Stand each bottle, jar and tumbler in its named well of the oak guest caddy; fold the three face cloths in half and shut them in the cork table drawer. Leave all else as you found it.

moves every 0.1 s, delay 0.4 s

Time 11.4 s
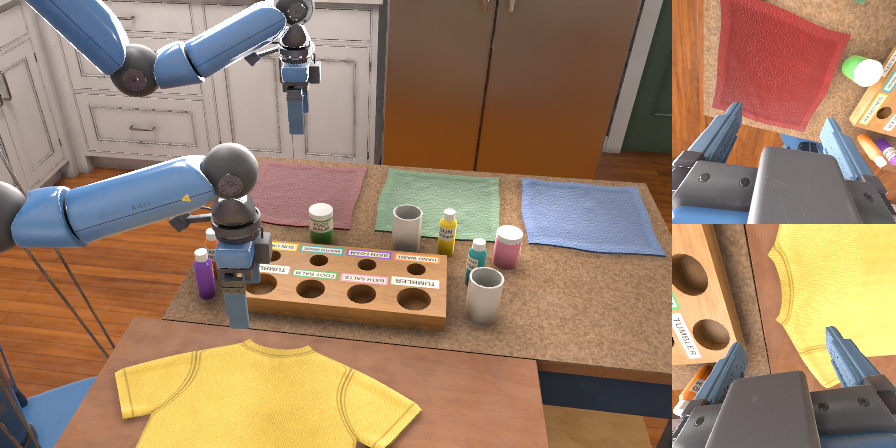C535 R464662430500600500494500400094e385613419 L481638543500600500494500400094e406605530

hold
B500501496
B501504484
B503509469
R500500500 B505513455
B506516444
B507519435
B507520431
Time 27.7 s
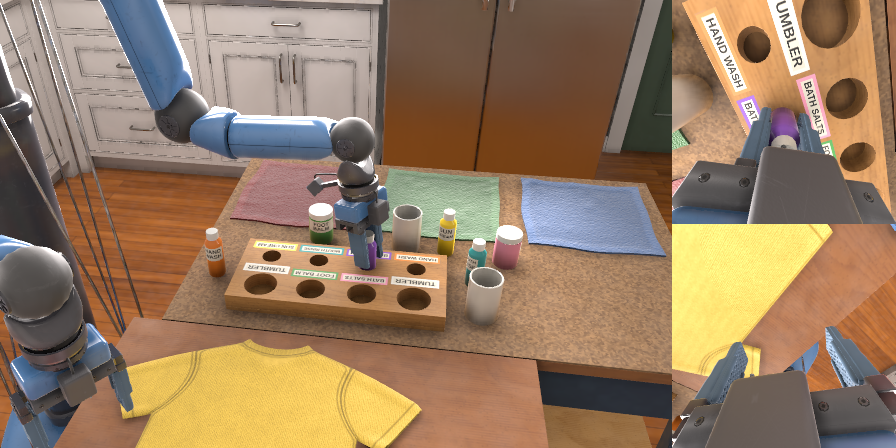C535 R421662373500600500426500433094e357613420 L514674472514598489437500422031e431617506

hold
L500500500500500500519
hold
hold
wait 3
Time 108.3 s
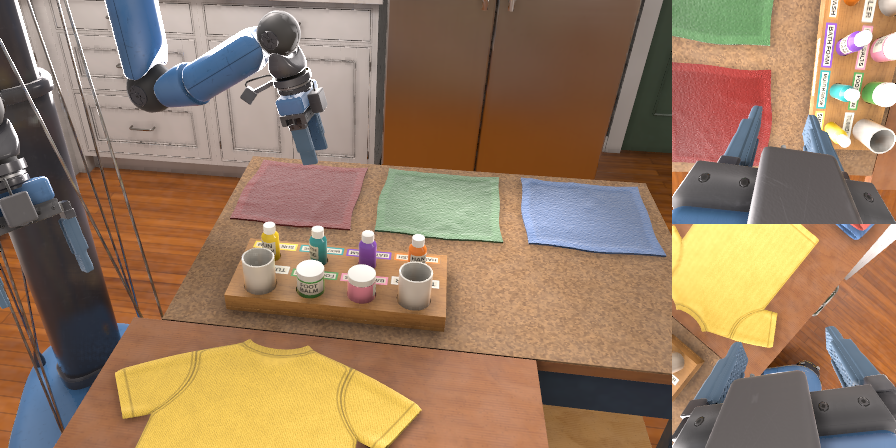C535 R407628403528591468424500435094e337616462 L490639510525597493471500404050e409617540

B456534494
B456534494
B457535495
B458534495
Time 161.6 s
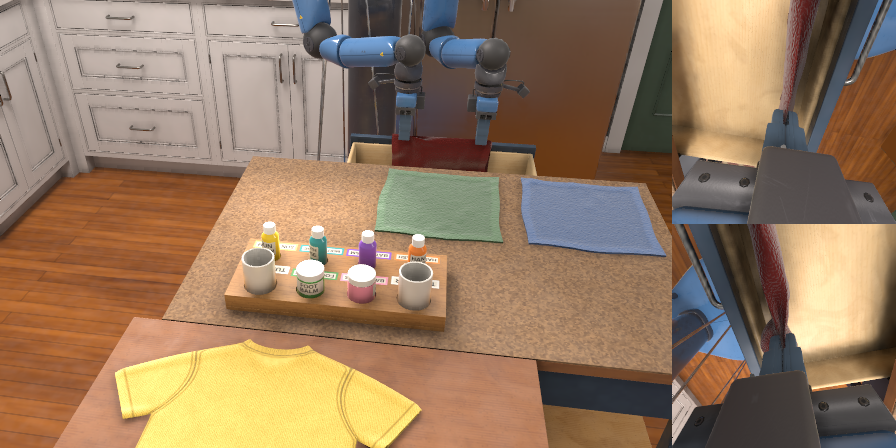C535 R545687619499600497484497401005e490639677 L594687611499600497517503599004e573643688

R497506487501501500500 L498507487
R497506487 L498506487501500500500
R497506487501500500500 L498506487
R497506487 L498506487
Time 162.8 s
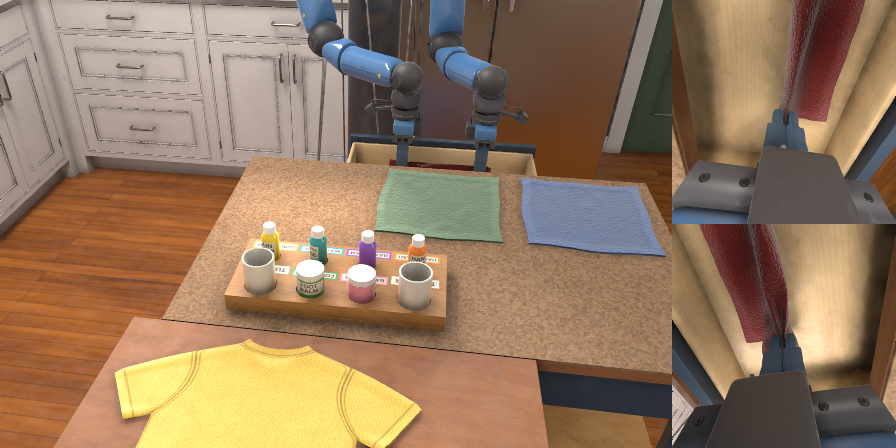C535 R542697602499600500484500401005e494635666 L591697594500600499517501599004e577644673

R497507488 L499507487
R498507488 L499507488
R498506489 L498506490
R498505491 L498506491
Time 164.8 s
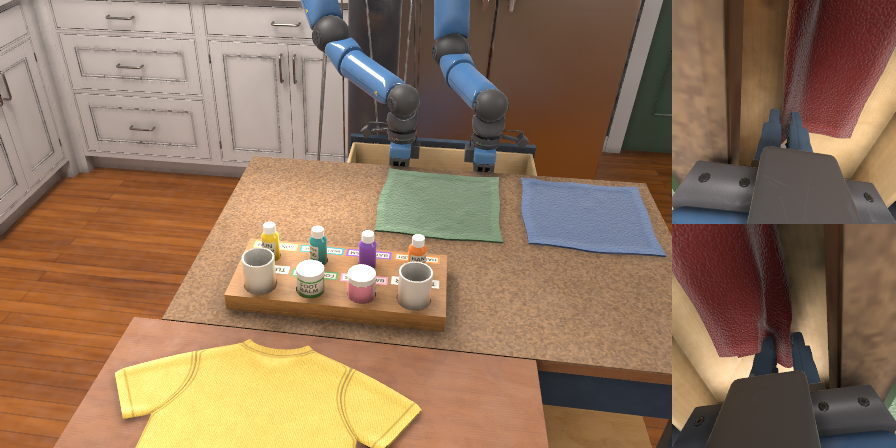C535 R540705589500600500484500401022e497628654 L589705581500600500516500599019e578642660

hold
hold
L500500500
hold
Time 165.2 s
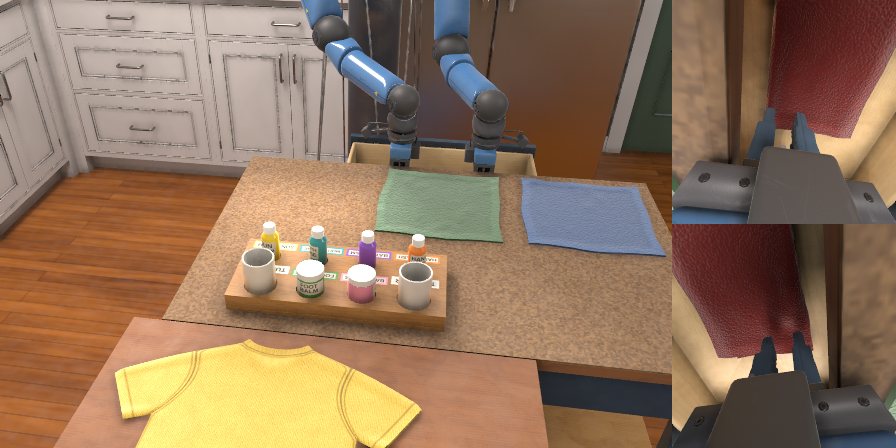C535 R540705589500600501484501401022e498628654 L589705581500600500516500599022e578642660

hold
R500496501 L500496500
R500492501 L500492500
R500489501 L500489500
R500485500 L500486501499500500500
R500481500499500501500 L500481501
R501479500 L500478501
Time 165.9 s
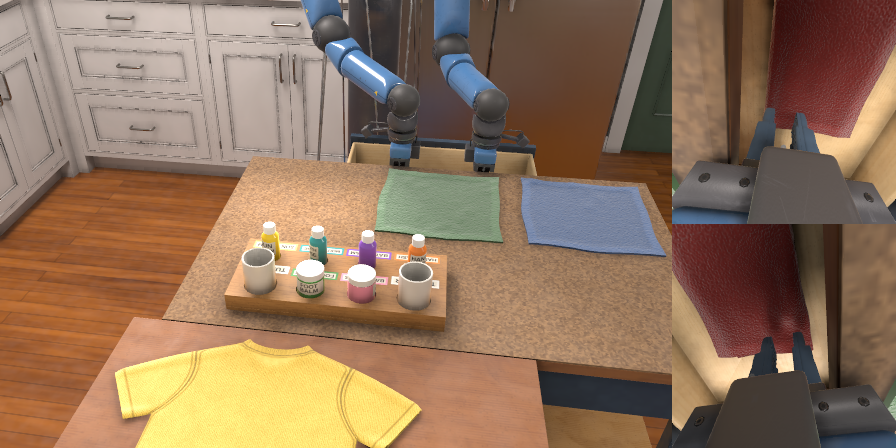C535 R540705589500600500484500401022e497628654 L589705581500600500516500599022e578642660

R501476501499500500500 L500476501499500500500
R500475502499500500500 L500475501
R500475503498500501500 L501474502498500500500
R501474503497500501500 L501474503497500500500
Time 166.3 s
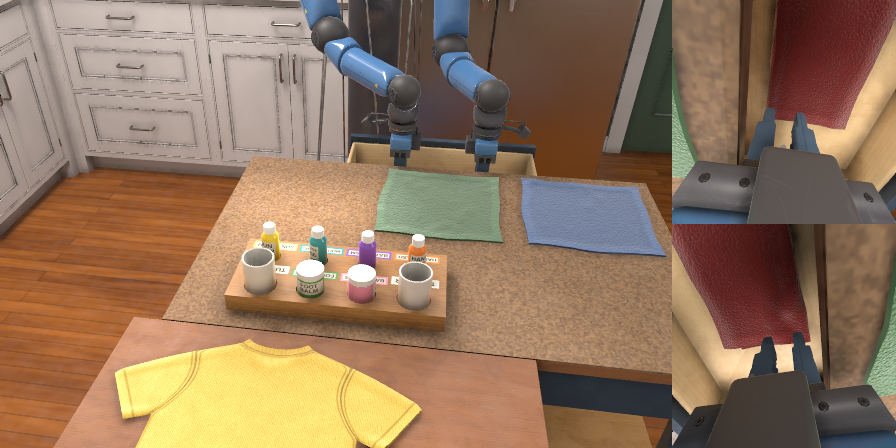C535 R540698589500600500484500401022e497629656 L589698581500600499516501599022e578642661

R501475503497500501500 L500476505497500501500
R501477504497500501500 L500477504497500501500
R501480504497500500500 L501480504497500500500
R500484503497500500500 L501484503497500500500
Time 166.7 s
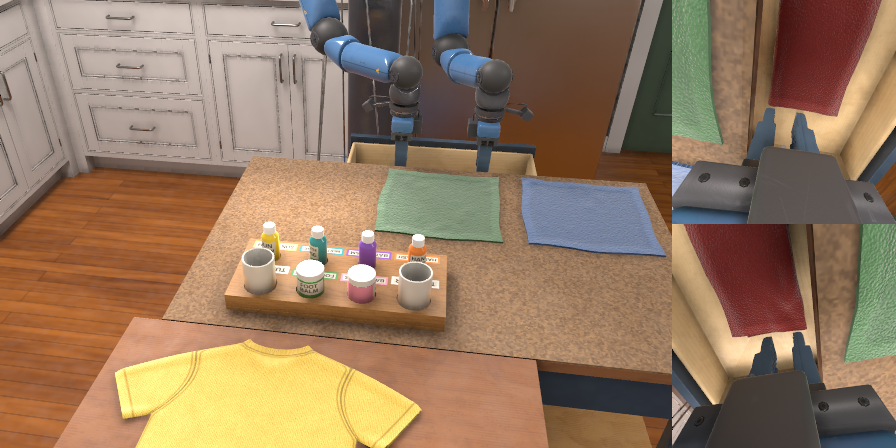C535 R540689590500600498484498401022e496630658 L589689581500600498516502599022e578642661

R500487502498500501500 L501488503498500501500
R500490502499500501500 L500491502
R500495501499500500500 L500495501499500500500
L500498500
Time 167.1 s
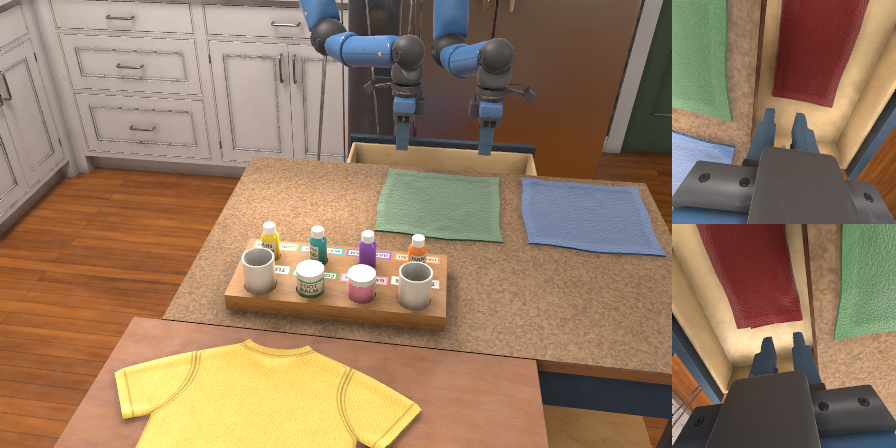C535 R541677591499600492484492402022e496632660 L590677583499600492517508598022e578642663

hold
hold
R500504501498500500500
R500508502496500501500
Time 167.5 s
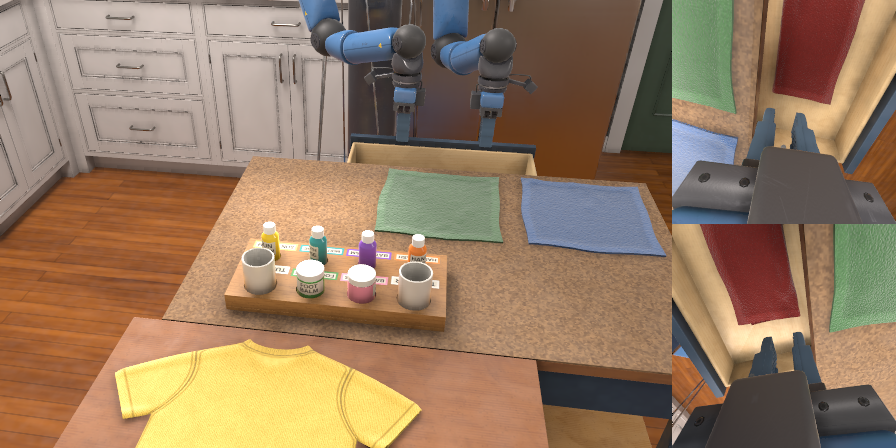C535 R541673592498599490484490402022e496632661 L590673584498599489516511598022e578643664

R500513502494500501500
R501516502493500501500
R500521504491500501500
R500524504488500502500
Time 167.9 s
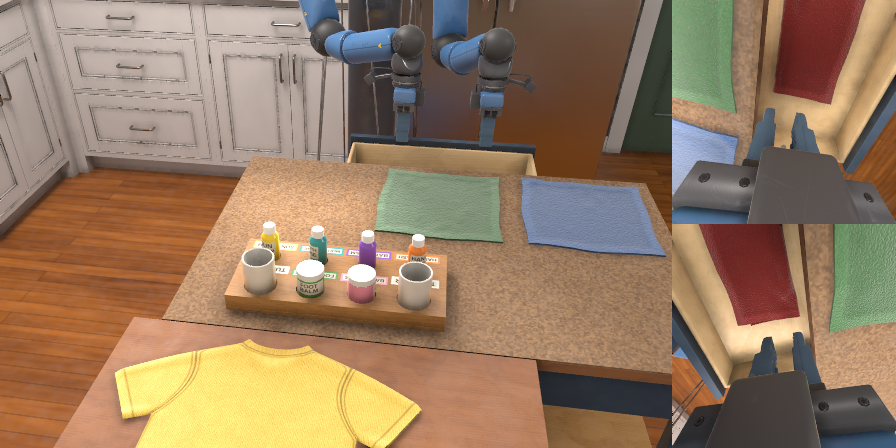C535 R541673592498599489484489402022e495633662 L590673584498599489517511598022e578643664

R499528505487500502500
R499530505486499502500
R499530504487499502500
R500528502489500502500
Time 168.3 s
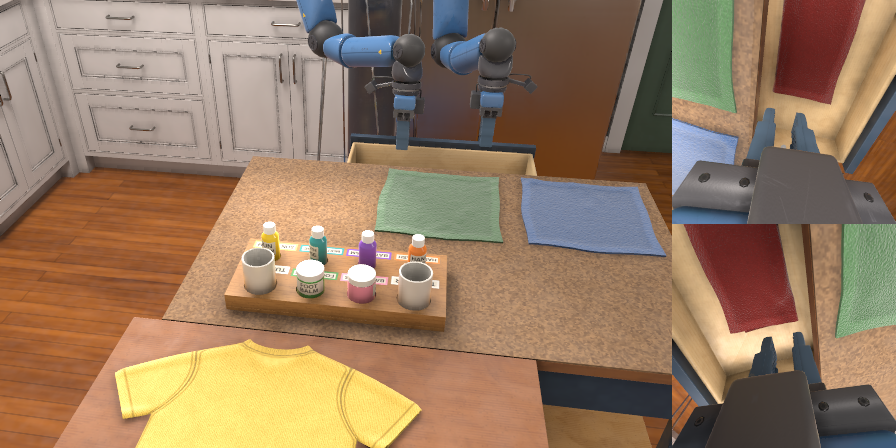C535 R541681593496597478484478404022e493636668 L590673584498599489517511598022e578643664

R500527499494500501500
R499525498498500500500
R499521497
R499517497
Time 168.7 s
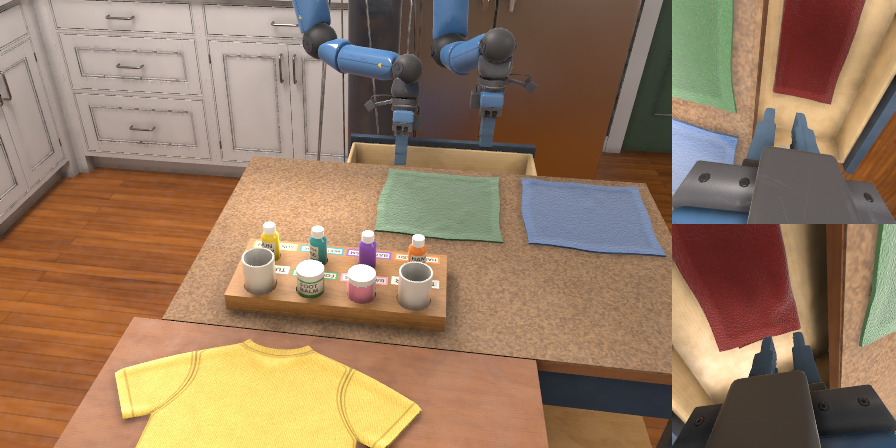C535 R541694595493591459486458410022e489639677 L590673584498599489517511598022e578643664

R500512498
R500508499
R500504499
hold
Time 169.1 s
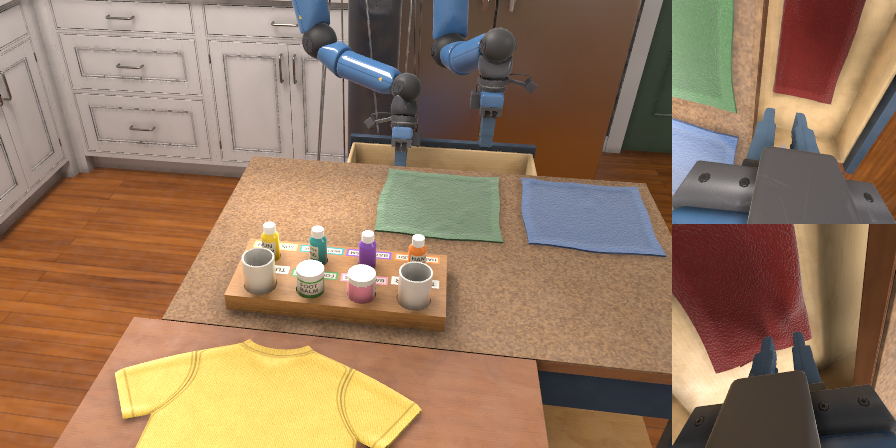C535 R540704595492588454486453413022e489639677 L590673584498599489517511598022e578643664

hold
hold
hold
R499501500
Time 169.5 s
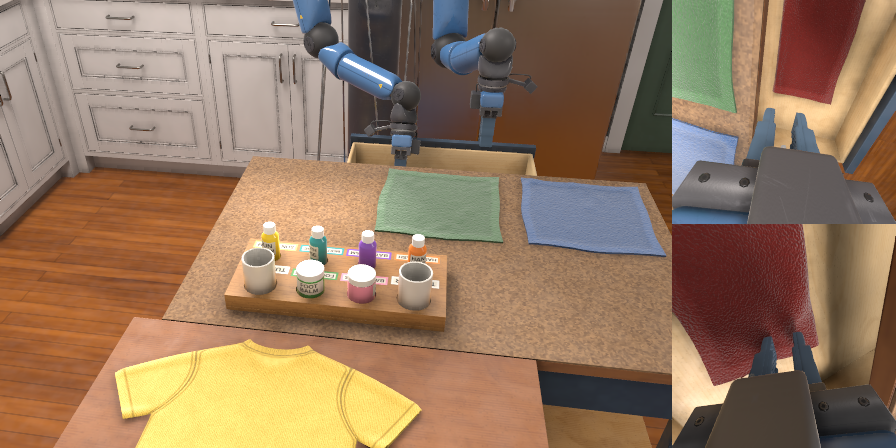C535 R540709594492588454486453413022e490639676 L590673584498599489517511598022e578643664

hold
R500501501
R500502501
R500502500
R500501499
R500502498
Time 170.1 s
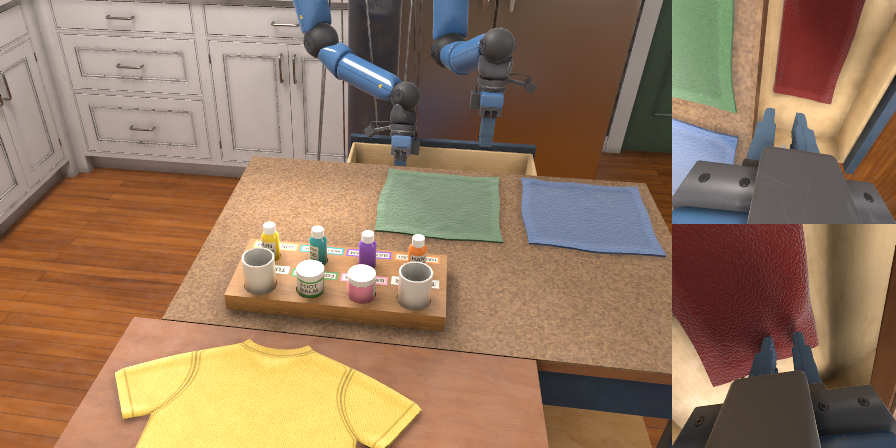C535 R540710594492588454486453413022e490639676 L590673584498599489517511598022e578643664

R499502496
R499502495
R499502494
R499501494
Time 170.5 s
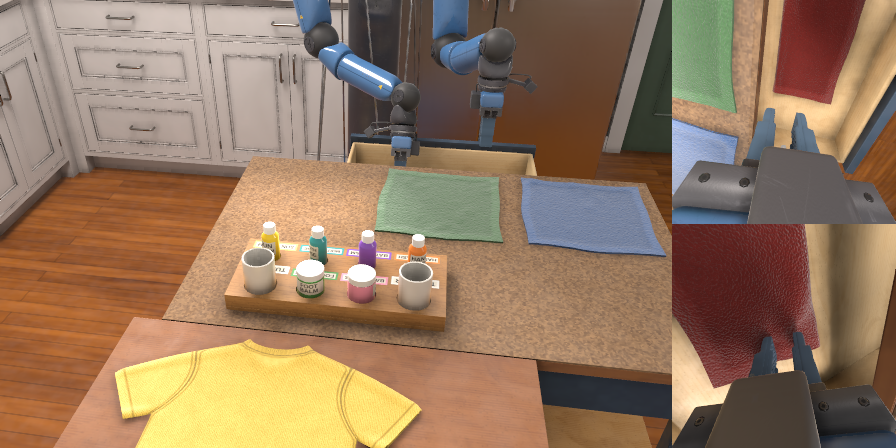C535 R540710594492588454486453413022e490639676 L590673584498599489517511598022e578643664

R499502494
R499502494
R498501495
R498501495
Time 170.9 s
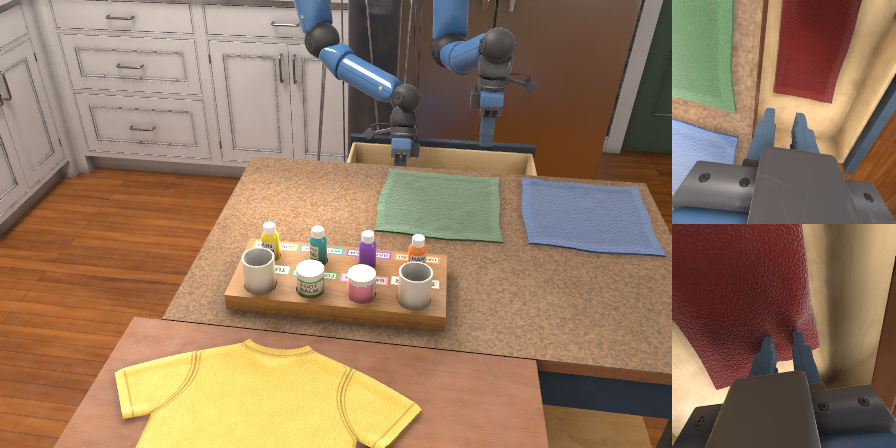C535 R540711592492588454486453413022e491638675 L590673584498599489517511598022e578643664

R499502496
hold
hold
hold
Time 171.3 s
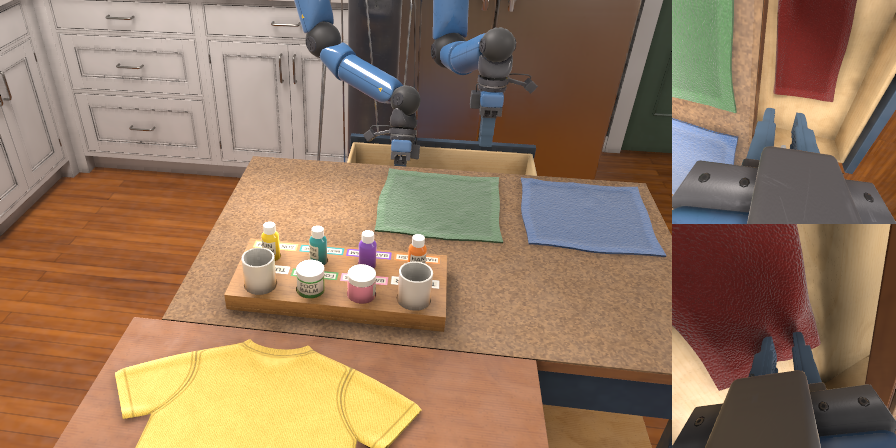C535 R540711590492588454486453413022e492638673 L590673584498599489517511598022e578643664

R500497500
R500493501
R500489502
R501484503
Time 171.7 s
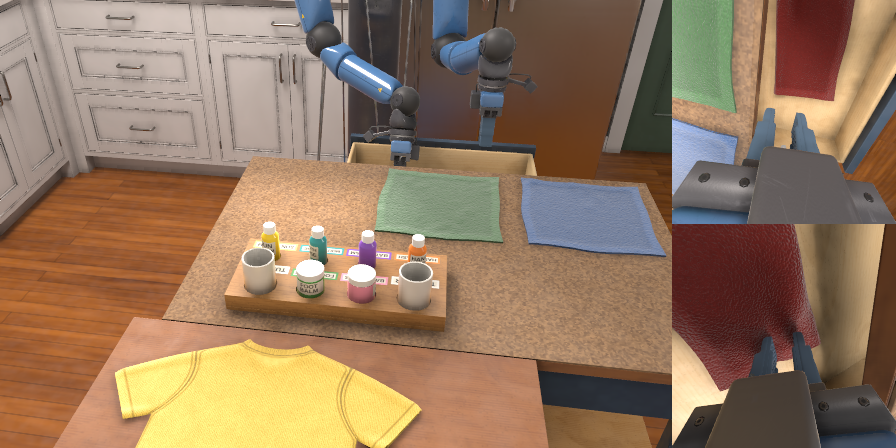C535 R539711588492588454486453413022e492637672 L590673584498599489517511598022e578643664

R501479504
R500475504501500500507
R499472503505500499500
R499470502510500498515
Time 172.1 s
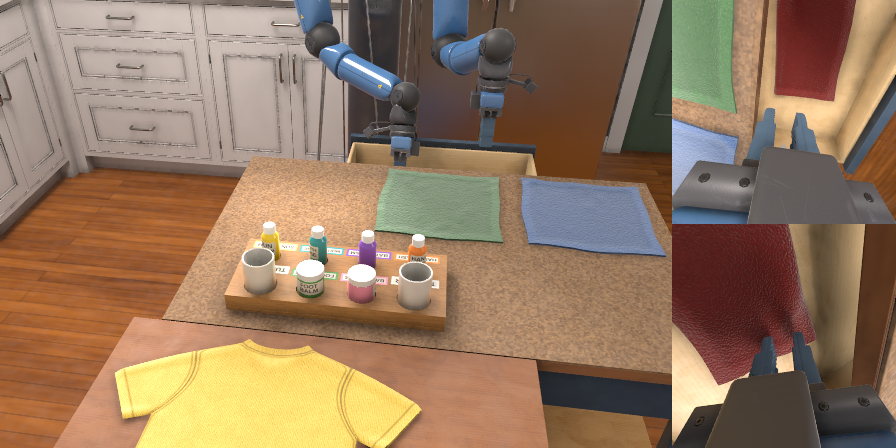C535 R539707589492588454486453413022e491638673 L590673584498599489517511598022e578643664

R500468502512500498500
R500468503513500498506
R500470503512500498500
R499473502511500498504
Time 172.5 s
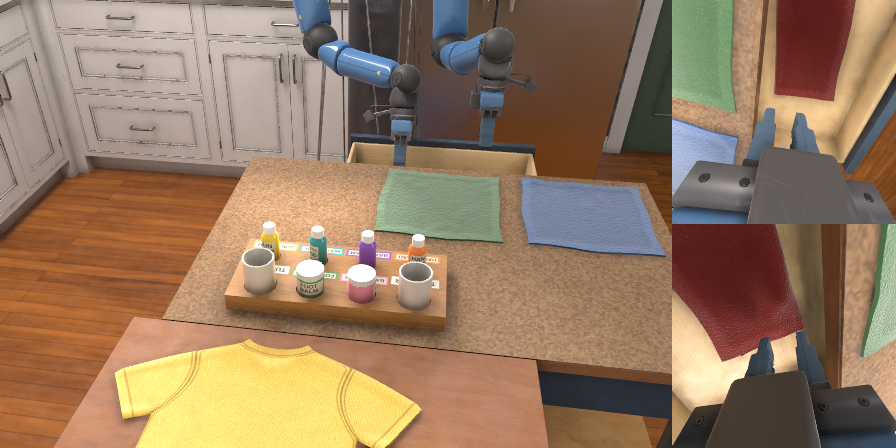C535 R539696591493591459485458410036e490639675 L590673584498599489517511598022e578643664

R499477501510501499500
R499481501508500499503
R500485501506500499500
R500489501504500499500
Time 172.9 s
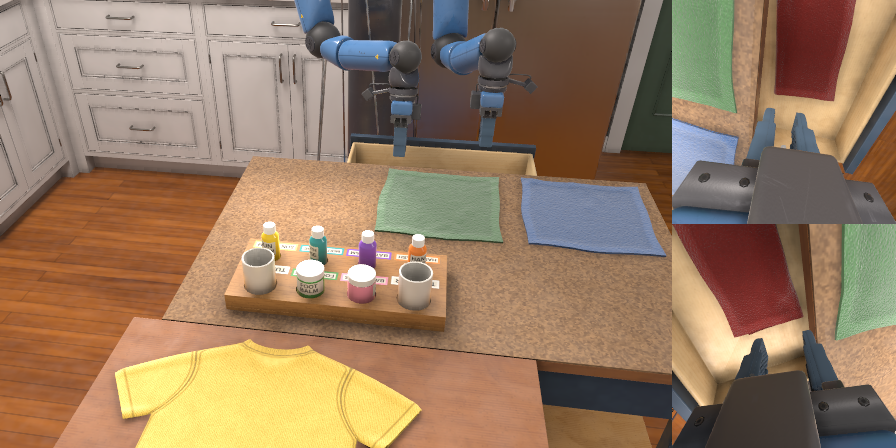C535 R539682592497597476485476404047e492636669 L590673584498599489517511598022e578643664

R500494501502500500500
hold
R500500500
hold
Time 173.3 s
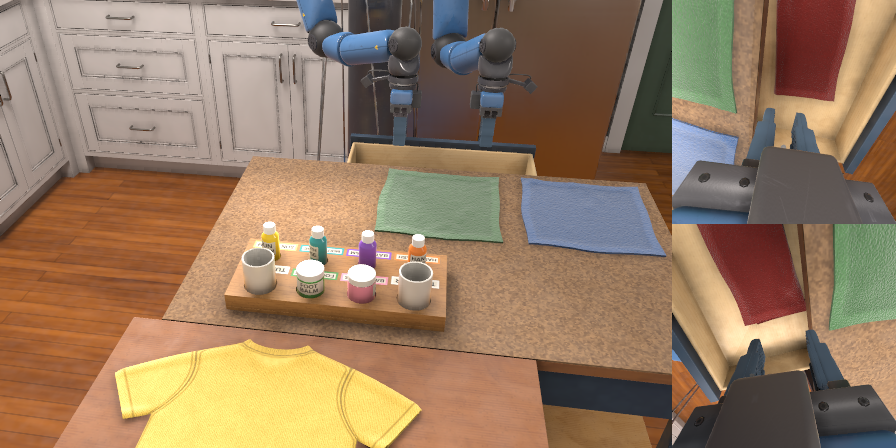C535 R539674592499599487484487402050e494634664 L590673584498599489517511598022e578643664

hold
R499500500 L499500500
R498500500 L498500500 B500502500
R497500501 L497500501 B500503500
R496500501 L497500501 B500504500
R495500501 L496499501 B500505500
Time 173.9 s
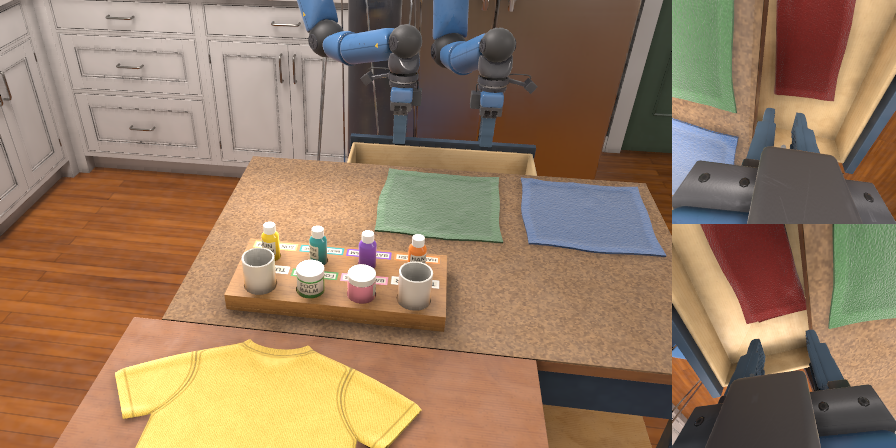C535 R539673592498599488484488402050e494633663 L590673584498599489516511598022e578643664

R494500501 L494499501 B500506500
R493500501 L492500501 B500507500
R492500501 L491500501 B500508501
R492499502 L491500501 B500509501
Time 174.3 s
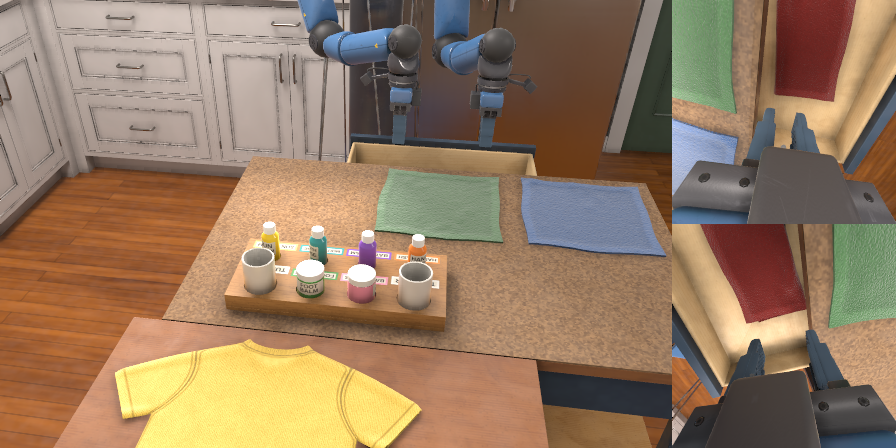C535 R539673592498599488484488402050e495634663 L590673584499599489516511598022e579643665

R491499502 L491500502 B500509500
R489500502 L490500502 B500510500
R488500502 L488500502 B500511500
R487500502 L487500502 B500512500
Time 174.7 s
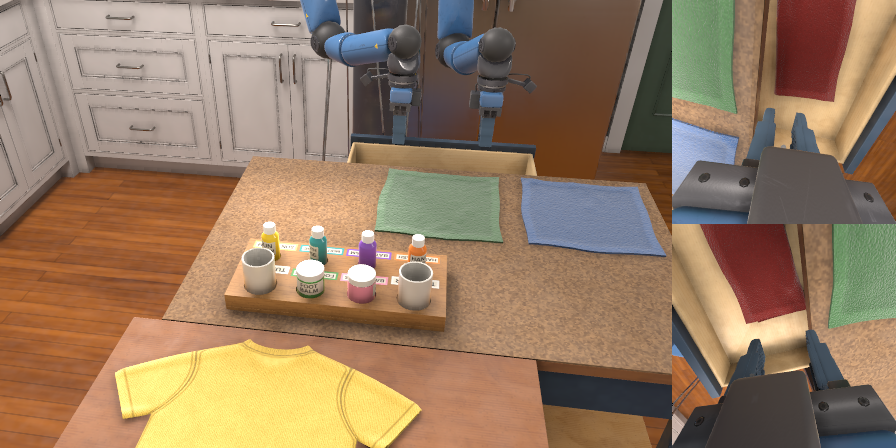C535 R539674592499599488484488402050e496635664 L590673584499599489516511598022e581643665

R487500502 L487500502 B500513501
R486500502 L487499502 B500514501
R486500502 L486499503 B500515500
R485500503 L485500503 B500515500
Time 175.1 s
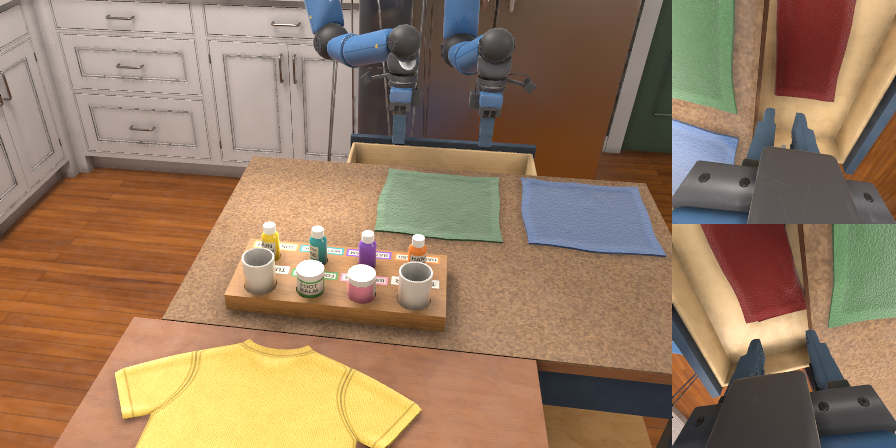C535 R539673592498599488484488402050e498636665 L589673584499599489516511598022e585643665

R484500503500501500500 L485500502 B499515501
R484499503 L484500502 B499515501
R484500503 L483500503 B500516500
R484500503 L483499503 B500517500
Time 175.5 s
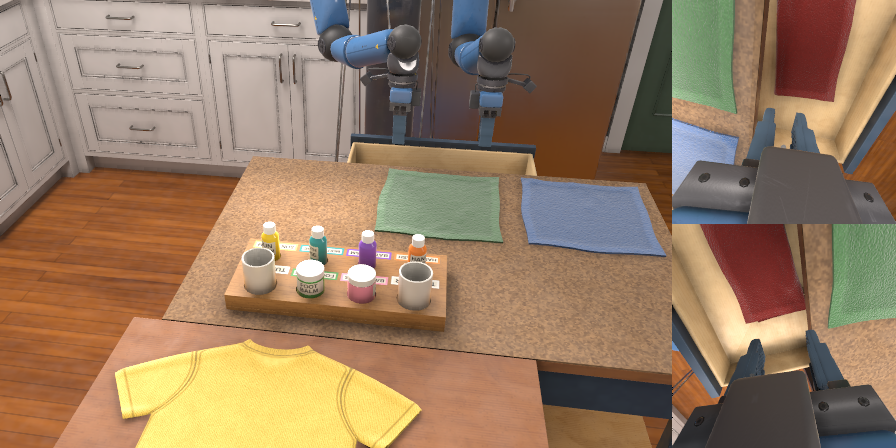C535 R539674592498599488484488402050e501637666 L590673584499599489516511598022e590643665

R483500502 L483500502 B500517501
R483500503 L483500503 B500517501
R483499503 L483500503 B500517500
R483500503 L483500503 B500517500
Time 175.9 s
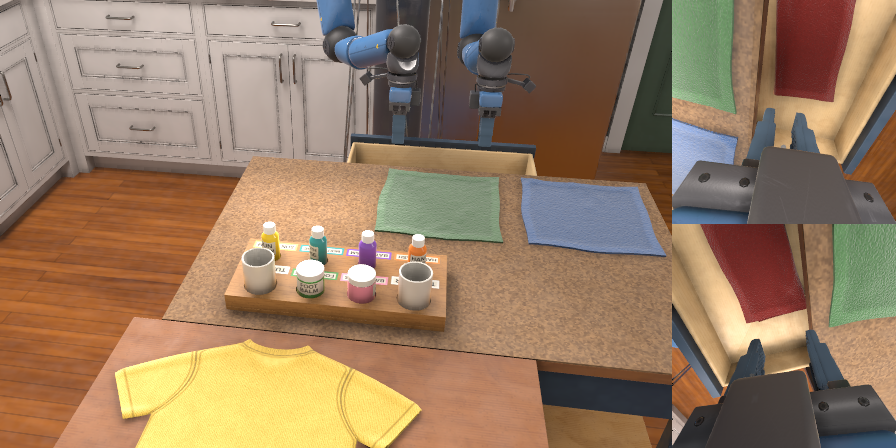C535 R538673593499599488484488402050e504639667 L589673584499599489516511598022e596643665

R483500503 L483499503 B500516501
R483500503 L483499503 B500516501
R483500503 L483500502 B500517500
R483500503 L483500502 B500517500
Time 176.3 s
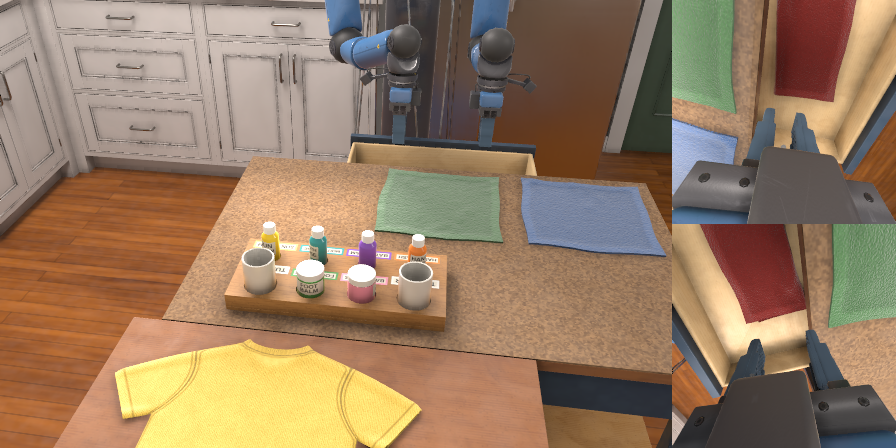C535 R539673592499599488484488402050e509640669 L589673584499599489516511598022e603643664

R484500503 L484500502 B500516501
R485499503 L485500503 B500515501
R485500502 L485499503 B500515500
R485500502 L484499502 B500515500
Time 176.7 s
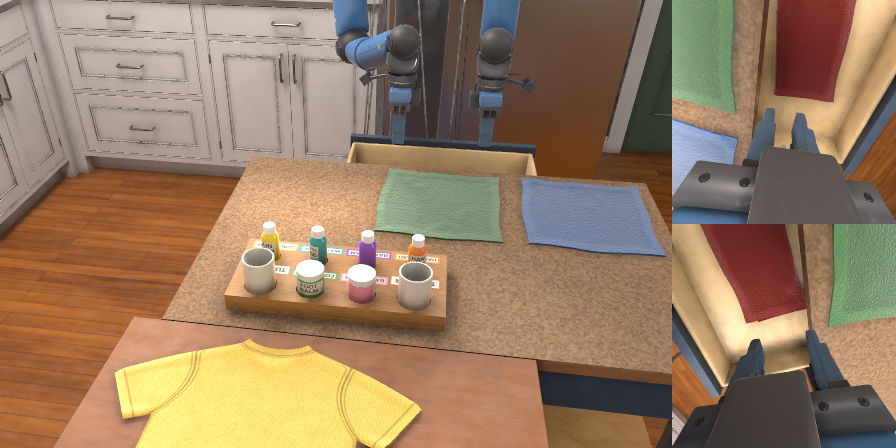C535 R538674592499599488484488402050e513641671 L589673584499599489516511598022e609643663

R485500502 L485500502 B500514501
R486500502 L487500502 B500513501
R487500502 L488500502500501500500 B500512500
R488499503 L488500502 B500512500
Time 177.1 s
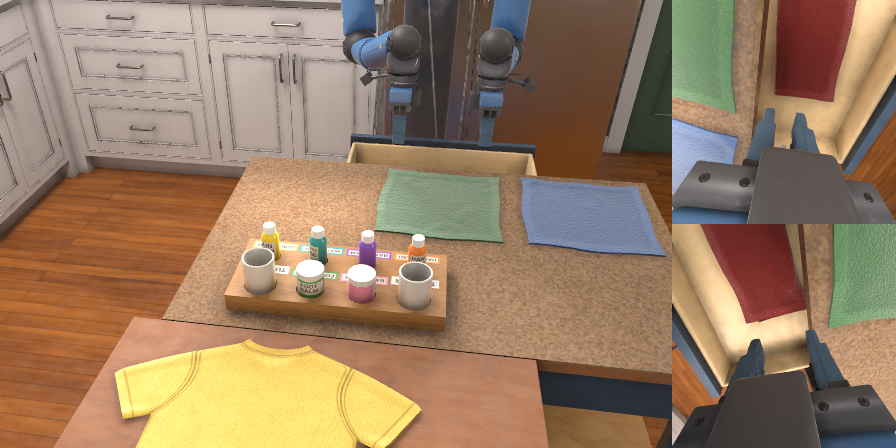C535 R539674592499599488484488402050e518642672 L589673584499599489516511598022e615643661

R489499502 L488500502 B499511500
R490500502 L489499502 B499510500
R491500502 L491499502 B500509501
R491500502 L492500502 B500509501
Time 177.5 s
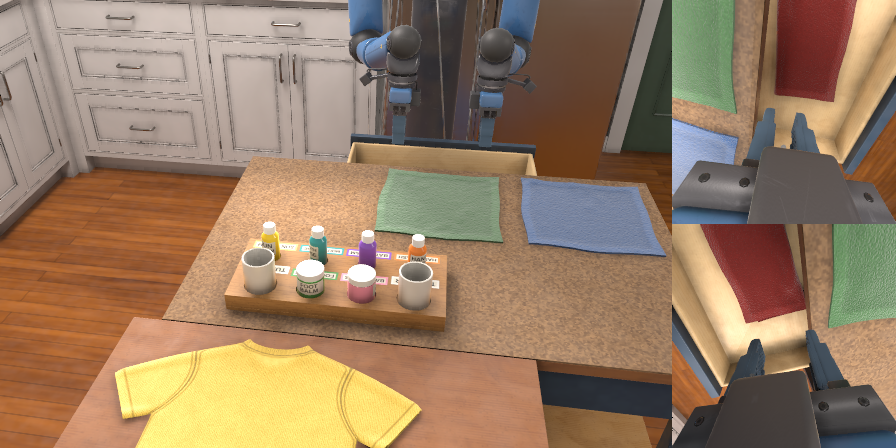C535 R538674592499599488484488402050e522642673 L589673584499599489516511598022e620643659

R492500501 L492500501 B500508500
R494500501 L493499500 B500507500
R494499501 L495499501 B500505500
R495499500 L496500501 B500504500
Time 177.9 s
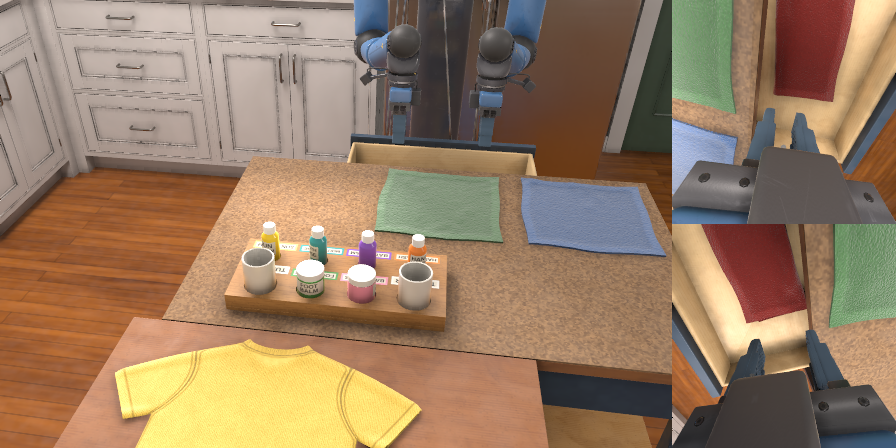C535 R539673593499599488484488402050e525643674 L590673585499599489516511598022e623643658

R497500500 L496500501 B500503500
R498500501 B500503500
L499500500
hold
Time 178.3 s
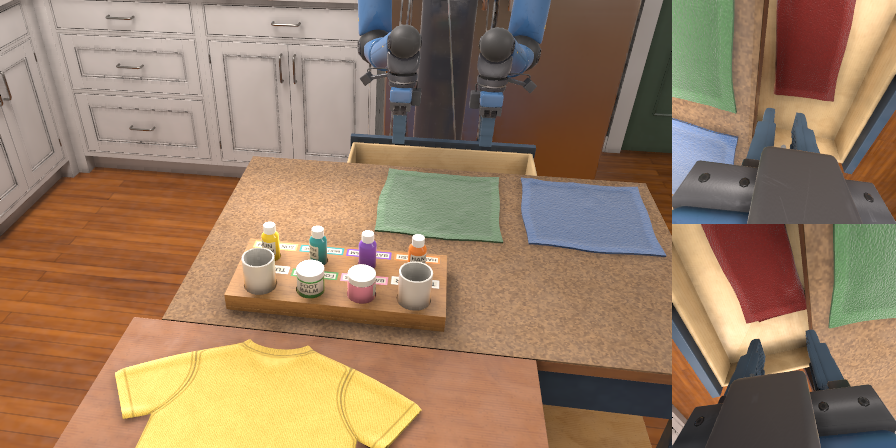C535 R539673593499599488485488402050e528643674 L590673584499599489516511598022e625643657

hold
R499500500
hold
hold
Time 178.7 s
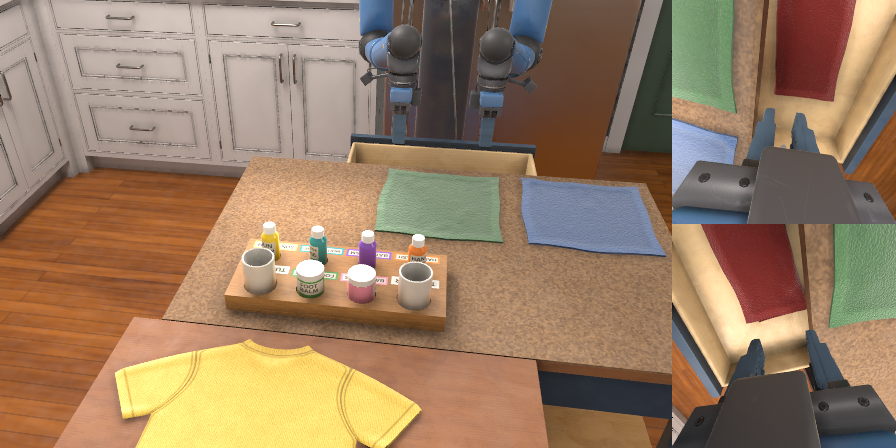C535 R539673593499599488484488402050e529643674 L590673584499599489516511598022e626643657

hold
R499500495 L500500495
R498500490501500500500 L499500489501500500504
R497500484 L498501483
R496501479502500500500 L497501478501500500508
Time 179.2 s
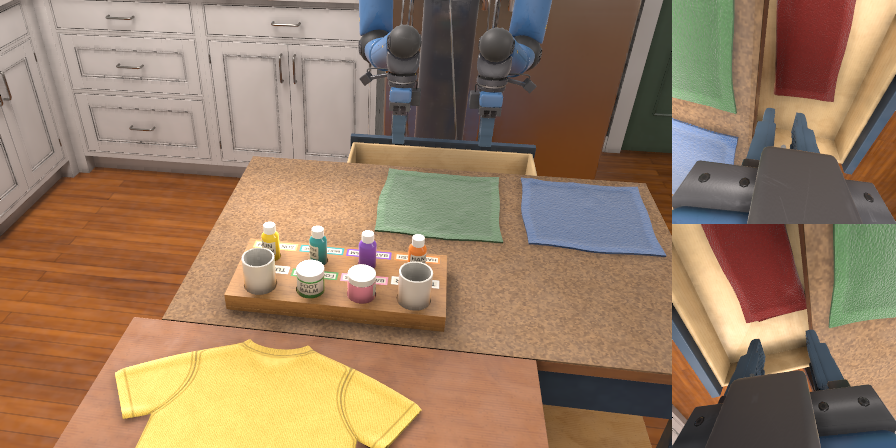C535 R539674593499599488484488402050e529643674 L589673584499599489516511598022e626643657

R494502473502500500500 L497501473502500500500
R494502469502500500500 L496502468502500500505
R493501464502500499500 L496502463502500500500
R492501461503500499500 L495502459502500500506
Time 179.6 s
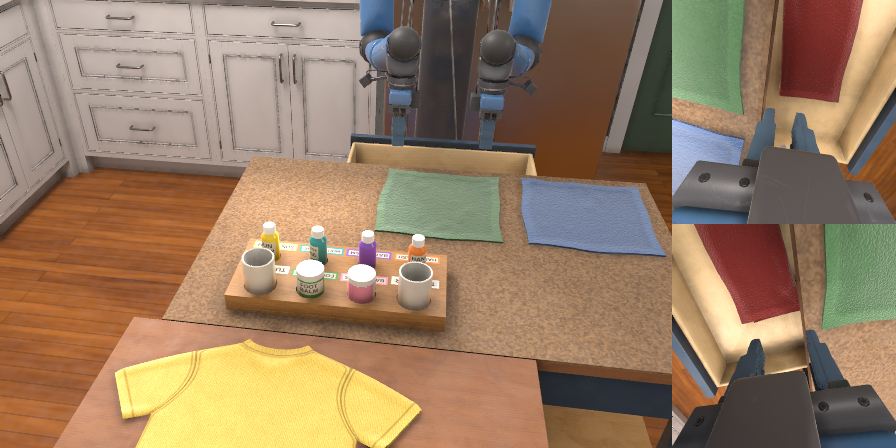C535 R538674589499599489485489402050e529642670 L589673580499600490516510598022e624642653

R491502459503500500500 L495502457502500499500
R491502458503501500500 L496502457502500499505
R492501459502501500500 L496501458502500500500
R493501462502500500500 L496502460502500500503
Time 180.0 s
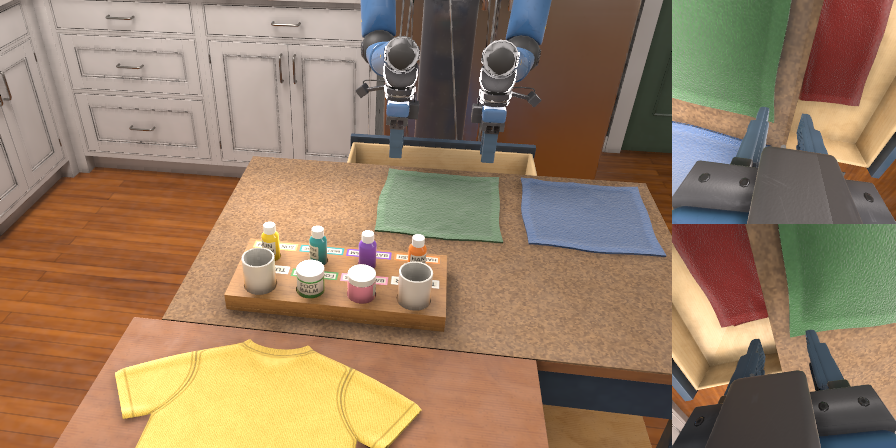C535 R535675575499600492484492402050e529638656 L588674566499600493516507598035e620638640

R493505467502500500500 L496505465502500500500
R494509473501500500500 L496509472
R497513481 L497512480500500500500
R498514487500500500500 L498514487500500500500
